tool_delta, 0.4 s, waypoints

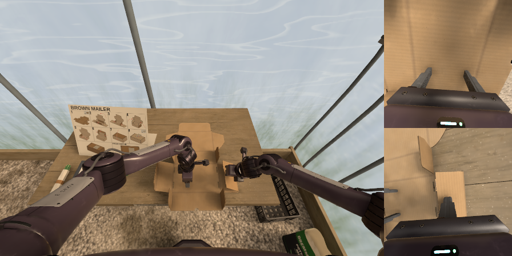R 192 759 346, -19 93 31, 98 20 0, 0. L -22 795 342, -1 100 0, 1 0 -100, 80. Base. Head 0 49. Camera 1624, 0 76 65, 100 0 0

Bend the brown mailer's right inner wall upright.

R493496520500500500501 L501501510500500500500 B500500500 E499500
